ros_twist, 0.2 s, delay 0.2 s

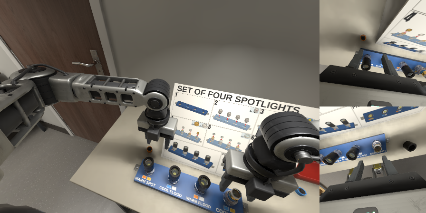R 268 -138 132, -10 1 -100, -6 -100 -1, 54. L 359 96 112, 0 0 -100, -5 -100 0, 54. Base. Camera 121 22 508, 71 20 -67, 27 -96 0

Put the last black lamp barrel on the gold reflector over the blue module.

right_twist: {linear: {x: -0.056, y: -0.222, z: -0.057}, angular: {x: 0.02, y: 0.18, z: 0.00}}
right_gripper: {position: 0.054}
left_twist: {linear: {x: 0.000, y: 0.000, z: 0.000}, angular: {x: 0.00, y: 0.00, z: 0.00}}
left_gripper: {position: 0.054}
cmd_vel: {linear: {x: 0.000, y: 0.000}, angular: {z: 0.00}}
